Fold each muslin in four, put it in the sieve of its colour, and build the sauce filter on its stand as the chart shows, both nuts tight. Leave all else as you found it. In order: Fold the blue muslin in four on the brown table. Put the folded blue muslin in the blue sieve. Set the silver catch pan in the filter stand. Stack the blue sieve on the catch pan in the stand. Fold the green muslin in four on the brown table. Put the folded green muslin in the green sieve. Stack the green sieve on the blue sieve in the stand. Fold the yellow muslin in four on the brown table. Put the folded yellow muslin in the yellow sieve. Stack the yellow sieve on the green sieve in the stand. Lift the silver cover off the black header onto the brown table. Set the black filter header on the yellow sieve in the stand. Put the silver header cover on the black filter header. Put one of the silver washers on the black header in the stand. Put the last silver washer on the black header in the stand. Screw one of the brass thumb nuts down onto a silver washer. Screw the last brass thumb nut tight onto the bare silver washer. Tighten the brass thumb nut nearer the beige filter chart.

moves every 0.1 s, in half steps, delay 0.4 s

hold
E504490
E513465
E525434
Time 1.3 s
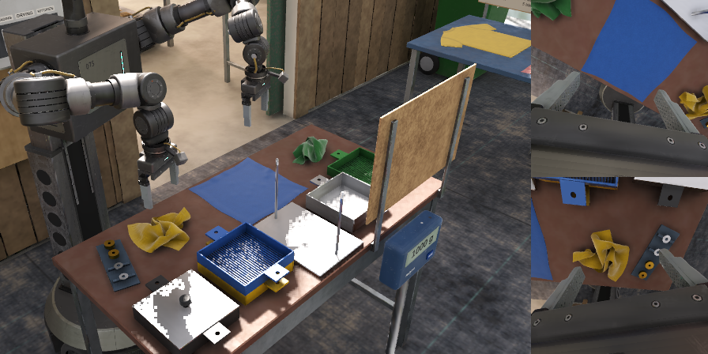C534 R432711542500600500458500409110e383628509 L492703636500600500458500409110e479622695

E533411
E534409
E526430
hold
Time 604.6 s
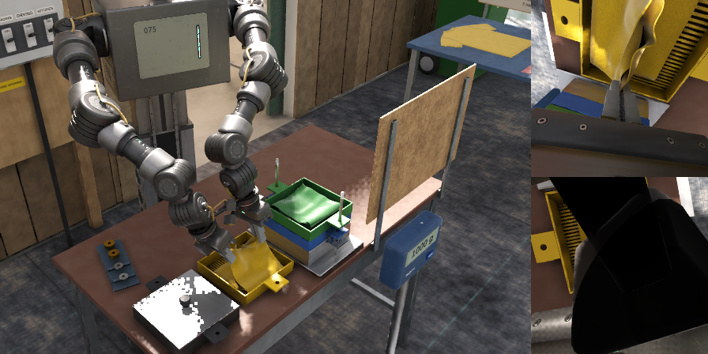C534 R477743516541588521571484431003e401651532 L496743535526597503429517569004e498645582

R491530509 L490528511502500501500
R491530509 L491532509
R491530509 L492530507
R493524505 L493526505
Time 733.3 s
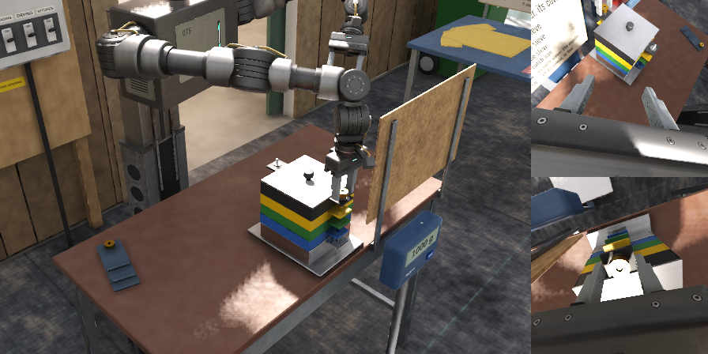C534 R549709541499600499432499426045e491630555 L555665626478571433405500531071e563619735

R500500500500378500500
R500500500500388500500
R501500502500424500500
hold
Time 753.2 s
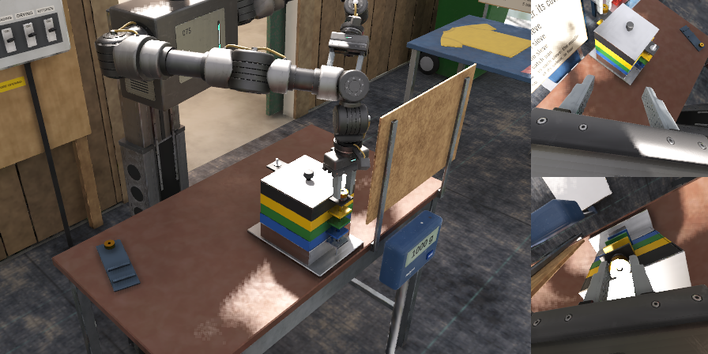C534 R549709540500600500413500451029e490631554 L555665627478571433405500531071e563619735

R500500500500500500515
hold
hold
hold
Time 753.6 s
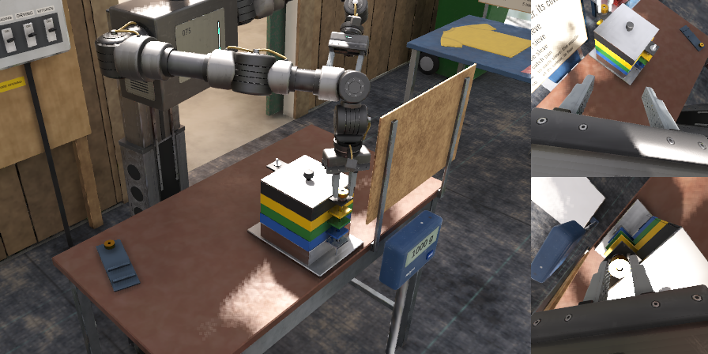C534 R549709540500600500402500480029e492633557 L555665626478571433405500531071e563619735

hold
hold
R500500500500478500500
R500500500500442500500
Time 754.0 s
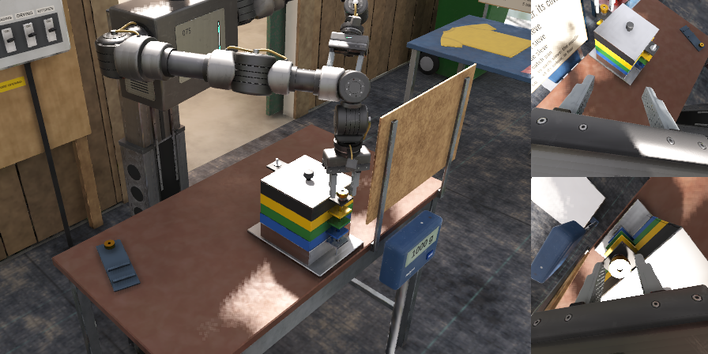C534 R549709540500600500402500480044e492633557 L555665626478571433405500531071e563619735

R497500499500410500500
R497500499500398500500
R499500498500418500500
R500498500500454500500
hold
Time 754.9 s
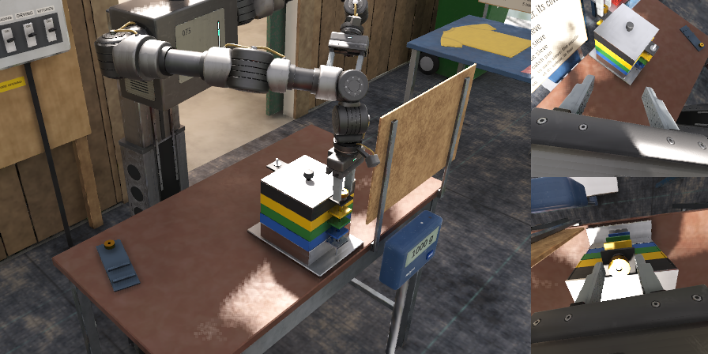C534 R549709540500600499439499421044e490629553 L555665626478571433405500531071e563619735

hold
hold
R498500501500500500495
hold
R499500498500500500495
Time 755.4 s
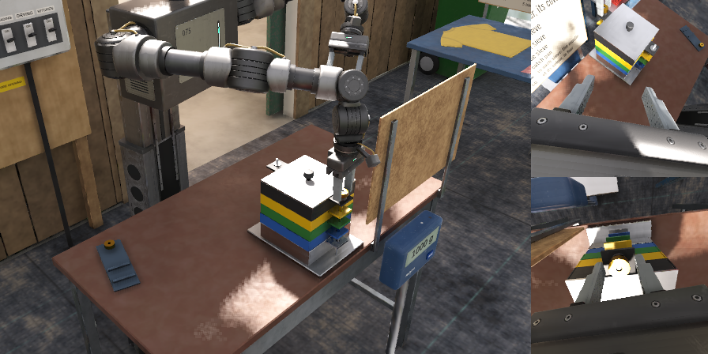C534 R549709540500600499439499421041e490629553 L555665626478571433405500531071e563619735

hold
R499500498500502500495
hold
R499500498500500500495
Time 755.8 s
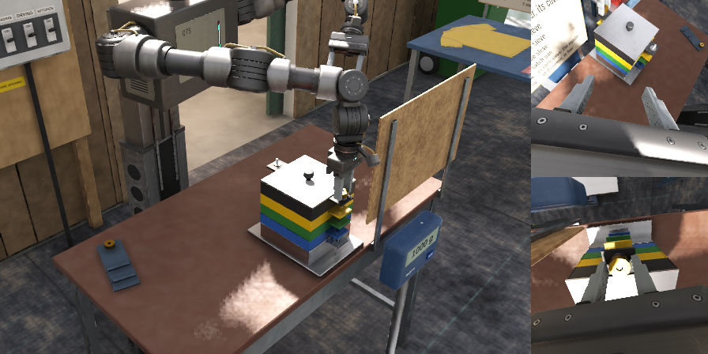C534 R549709541500600499439499421030e490629553 L555665626478571433405500531071e563619735

hold
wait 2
R500500500
hold
hold
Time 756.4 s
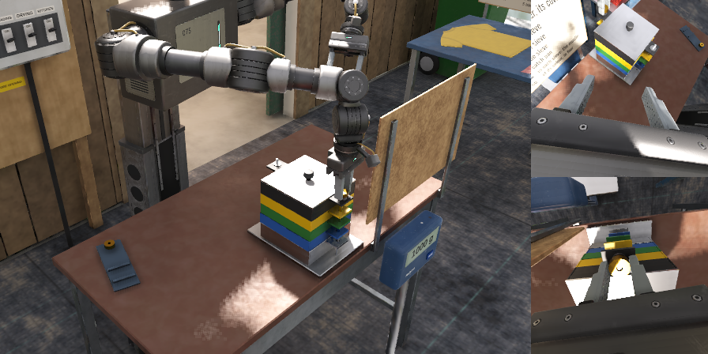C534 R549709541500600499439499421029e490629553 L555665627478571433405500531071e563619735

R500500500500514500500
R500500500500540500500
R500500500500560500500
R500500500500568500500
R500500500500568500500
R499500498500568500500
R499500498500556500500
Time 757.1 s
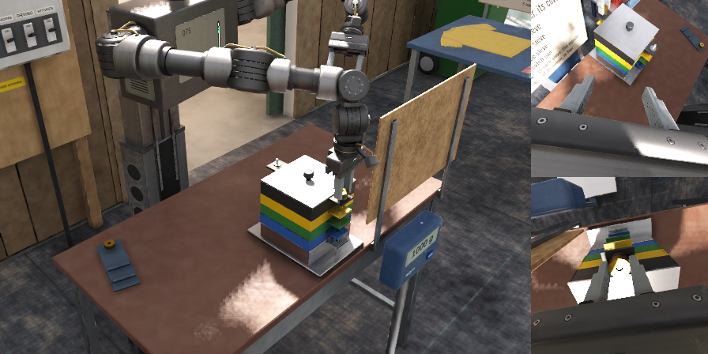C534 R549709541500600499431499428029e490630554 L555665626478571433405500531071e563619735

R499500498500530500500
hold
hold
R499500498500500500516
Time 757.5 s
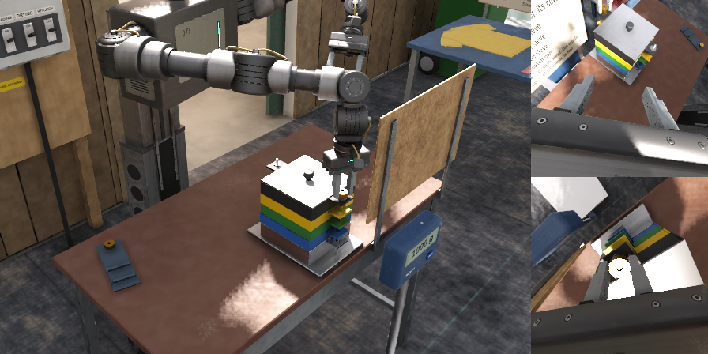C534 R549709541500600500406499467029e492633557 L555665626478571433405500531071e563619735

hold
hold
hold
hold
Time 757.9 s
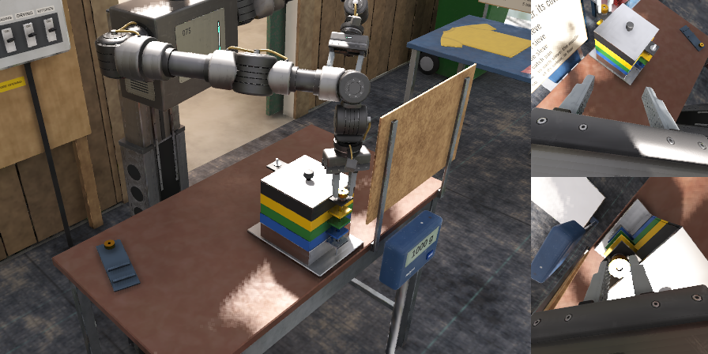C534 R549709541499600500402499480029e492633558 L555665626478571433405500531071e563619735

hold
hold
hold
hold
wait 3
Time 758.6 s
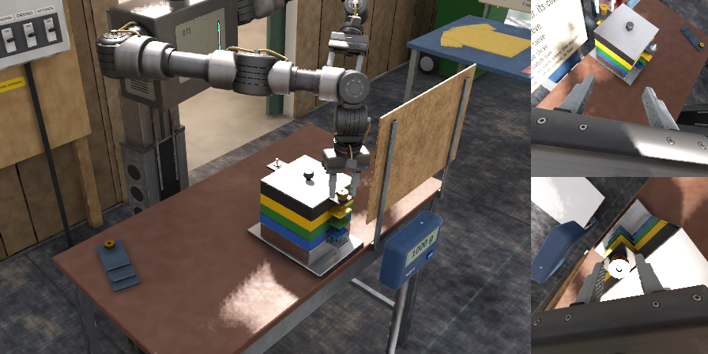C534 R549709540499600500402499480045e492633558 L555665626478571433405500531071e563619735

hold
hold
R500500500500514500500e499498498
R502500499500520500500
R502500499500516500500
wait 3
R500500500500500500495
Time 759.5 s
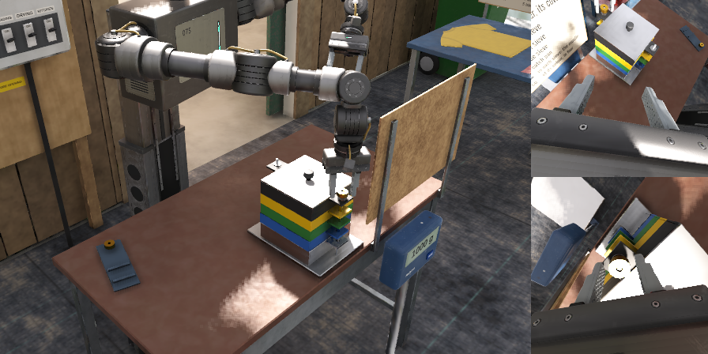C534 R549709540499600500401499487045e492633558 L555665626478571433405500531071e563619735

hold
hold
R500498500500500500495
hold
R497500499500500500495
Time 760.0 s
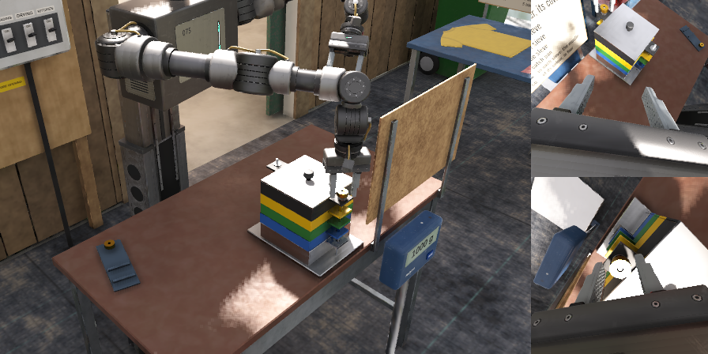C534 R549709540499600500401499489045e493634559 L555665626478571433405500531071e563619735

R497500499
R500500500500500500495
hold
R500500500500500500495
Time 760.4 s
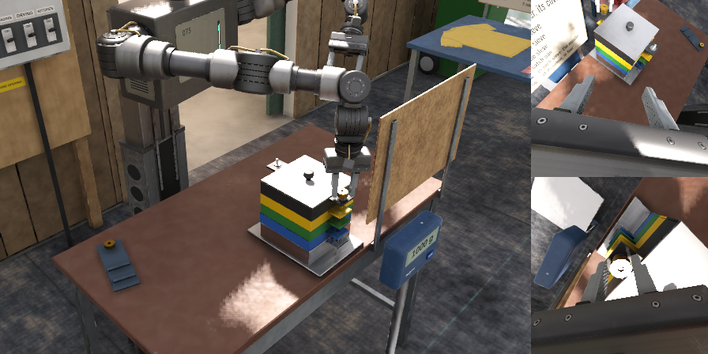C534 R549709540499600500401499489035e493634560 L555665626478571433405500531071e563619735

hold
hold
hold
hold
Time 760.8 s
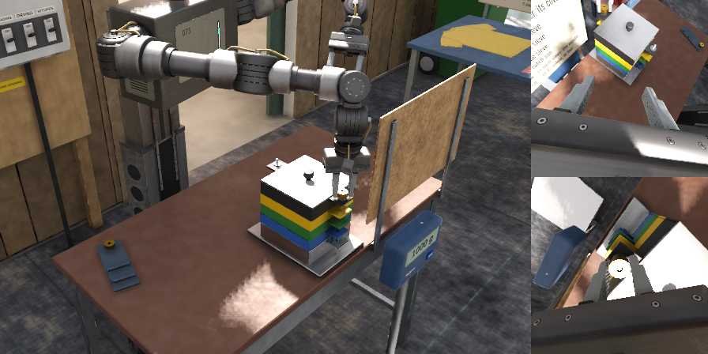C534 R549709540499600500401499489029e493633559 L555665626478571433405500531071e563619735

R502500499
R503500501500502500500
hold
R503500501500502500500
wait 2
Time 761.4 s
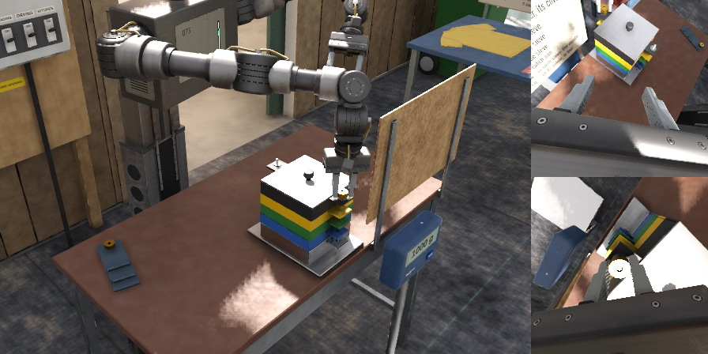C534 R549709540499600500401499490029e493634559 L555665626478571433405500531071e563619735

R500500500500500500504
hold
hold
hold
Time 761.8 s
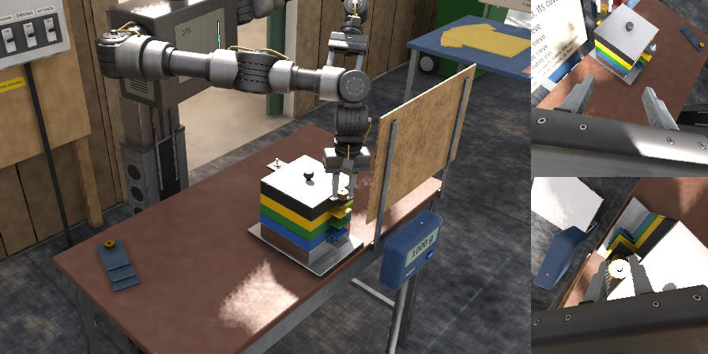C534 R549709540499600500400499491029e493634560 L554665626478571433405500531071e563619735

hold
hold
hold
hold
hold
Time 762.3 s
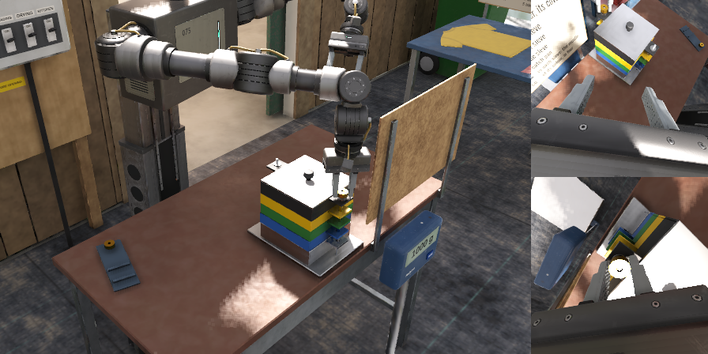C534 R549709540499600500400499491029e493634560 L555665626478571433405500531071e563619735

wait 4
R500500500500500500510
hold
hold
hold
R500500500500482500500
R500500500500442500500e487478467
R500498500500406500500
R497498499500390500500
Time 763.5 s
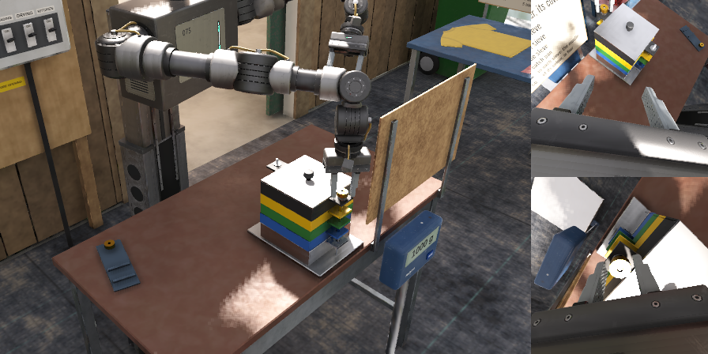C534 R549709540499600500400499491039e493634560 L555665626478571433405500531071e563619735

R500500500502386499500
R500500500502388499500
R500500500500388500500
R500498500500388500500
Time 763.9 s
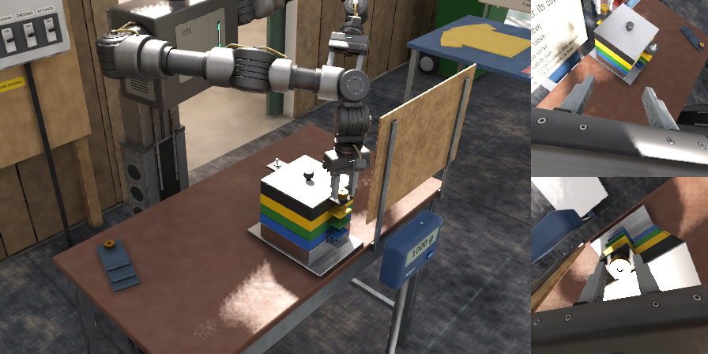C534 R549709541499600499414499449039e491630556 L555665626478571433405500531071e563619735

R500500500500388500500
R500498500500388500500e497486495
R498500501500388500500e498494497
R500500500500388500500e499498498
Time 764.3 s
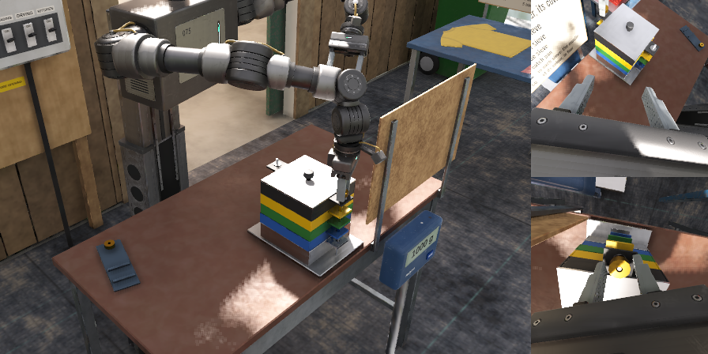C534 R549709540500600499473499404039e489626552 L555665626478571433405500531071e563619735

R500500500500386500500e498500494
R500498500500388500500e500502500
R500500500500388500500
R500500500500388500500e500498500
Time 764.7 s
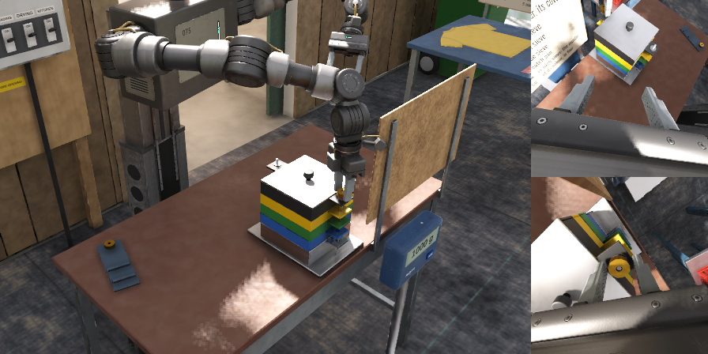C534 R549709541500600500548500412039e488623551 L555665626478571433405500531071e563619735

R500498500500386500500e499502496
R498500501500388500500
R500500500500388500500e500498500
R500500500500388500500e501502502
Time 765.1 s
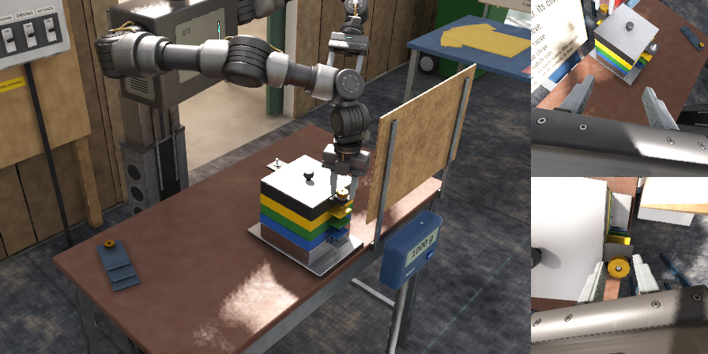C534 R549709540500600500595500469039e488623551 L555665626478571433405500531071e563619735

R498500501500388500500e501504502
R498500501500388500500e501504502
R500498500500386500500
R500500500500386500500e502504503
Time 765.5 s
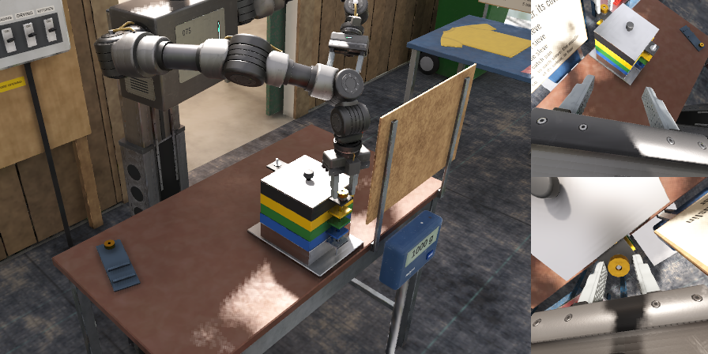C534 R549709541500600500590499544039e488622551 L555665626478571433405500531071e563619735

R500498500500386500500e502504499
R498502501500388500500e501506497
R499500498500386500500e501502502
R500500500500388500500e501500502
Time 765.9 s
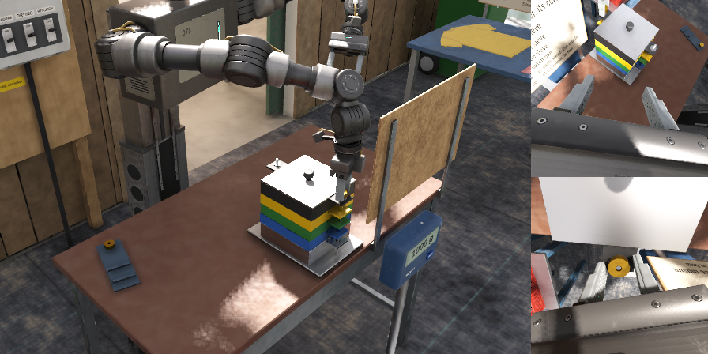C534 R549709541500600500534500594039e488623551 L555665626478571433405500531071e563619735

R500500500500388500500e501500502
R500500514499382498500e502494506
R500498517484390491500e498484497
R491496536483418490493e493478490
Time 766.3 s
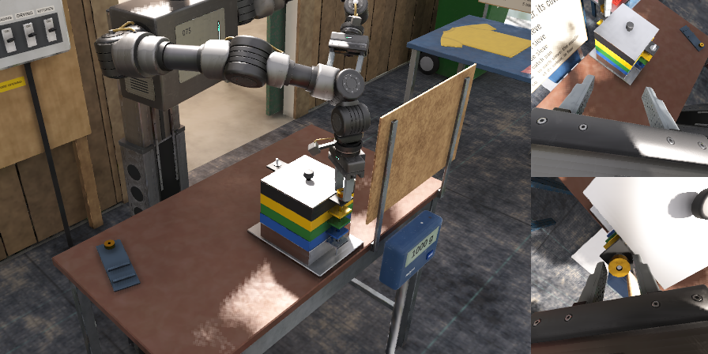C534 R549709540500600500460500592039e489623551 L555665626478571433405500531071e563619735

R495474513495498493513
L495496511
R503498515502498496500 B500500499
R501520497 L504502499
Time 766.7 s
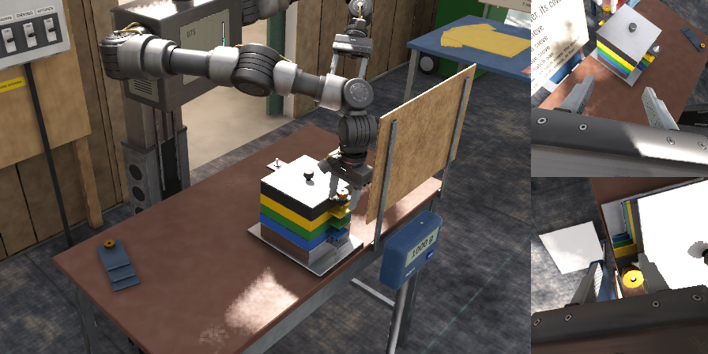C534 R548711536493599509430488570046e490627553 L556666624477571434405499532071e563619735

R503522491 L500502490
R505508487485490493500
R502496496487494492500e490488482
R502486503487498492500 L498498508
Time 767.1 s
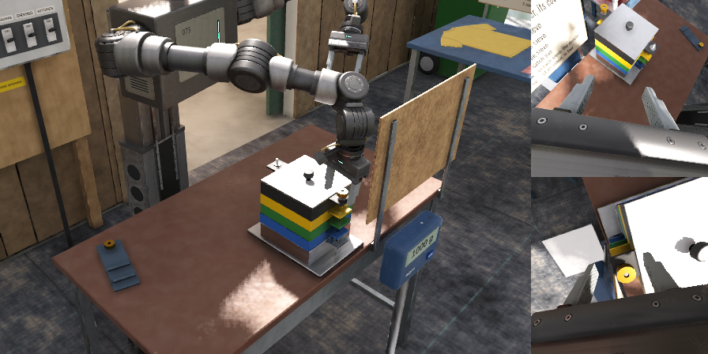C534 R546707536491599509434488574067e491629557 L555665627478571433405500531071e562619736

R502486503487498492500
R502484499488498489500
R498486497489500491500
R493484497492502491497
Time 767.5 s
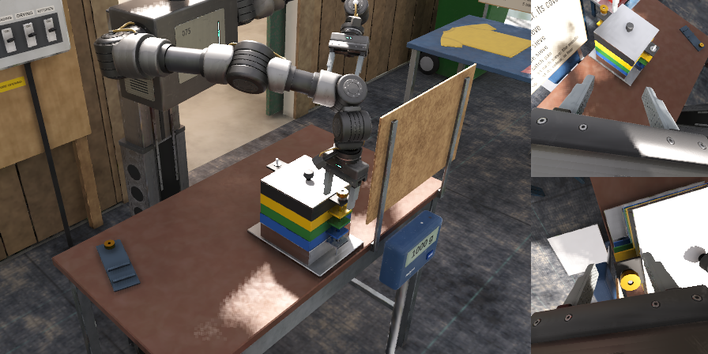C534 R546709534495600503430495572067e490627554 L555665626478571433405500532071e563619735

R490486500
R490486500499504498495
R488488496
R487490495500504500500
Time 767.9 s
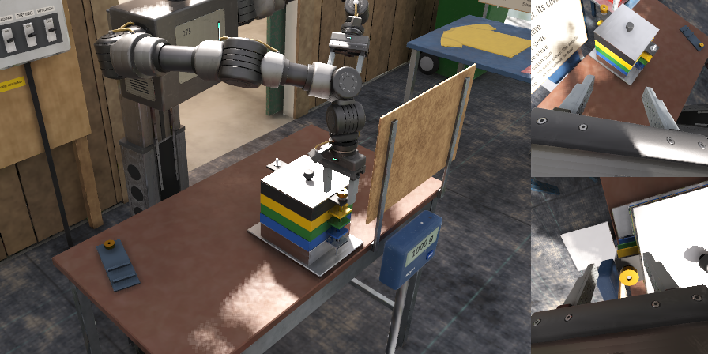C534 R546706534501600495430505571067e485622546 L555665626478571433405500532071e563619735

R488494494
hold
hold
hold
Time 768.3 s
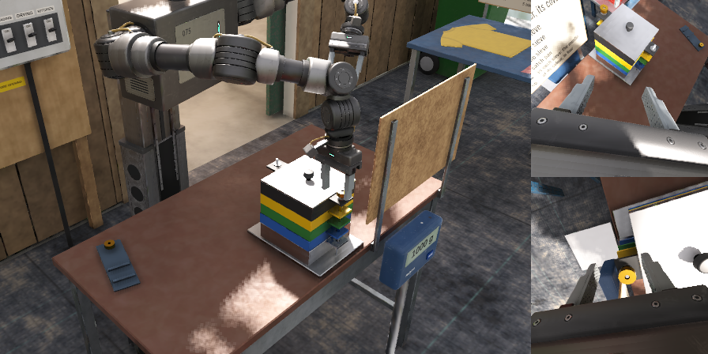C534 R544703534502600493432506573062e483618542 L555665626478571433405500532071e563619735

hold
hold
R484498494501508502500
R465494488503516501497
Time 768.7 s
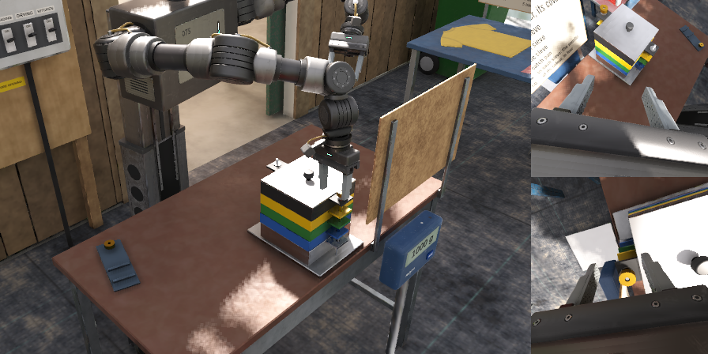C534 R543703533503600493432507573062e481617540 L555665626478571433405500532071e563619735

R442492479504526499500
R425492476504532499500e437474430
R415492476506536501496e433474432
R414494477507536503497
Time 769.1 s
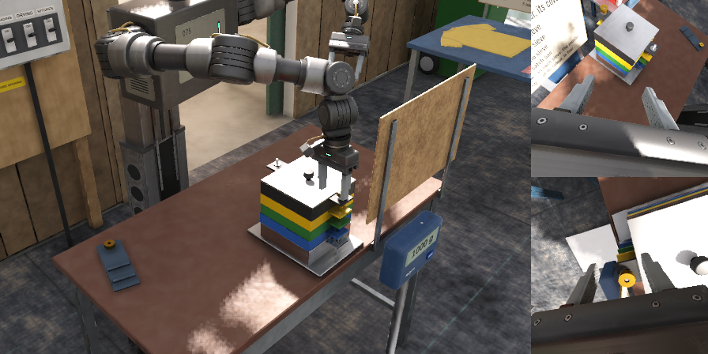C534 R541703533502600494435506575062e481617540 L555665626478571433405500532071e563619735

R416496480507536503500
R416498480506536501500e427486444
R417500485504534499500e427482451
R415502486503530501497
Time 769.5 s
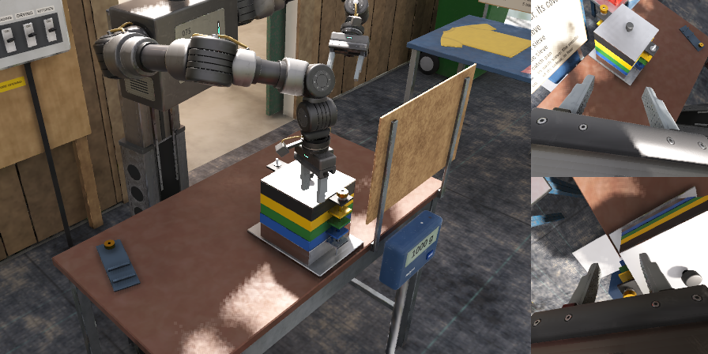C534 R527701529501600496452504588056e470613527 L555665626478571433405500532071e563619735

R414506489503528501500
R414508489501526502500
R413514490501524502500
R413516490500524500500
